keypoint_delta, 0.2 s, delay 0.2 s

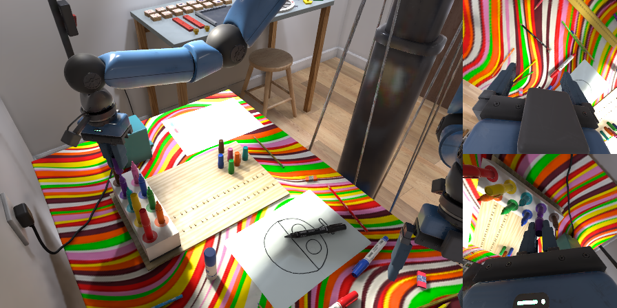R -263 537 566, 4 100 -2, -98 5 20, 15. L 314 508 255, -15 94 -31, -91 0 42, 94. Base. Camera 711, 0 67 74, 100 0 0

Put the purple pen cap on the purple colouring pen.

R505521494501501504479498509 L500500500 B500500500
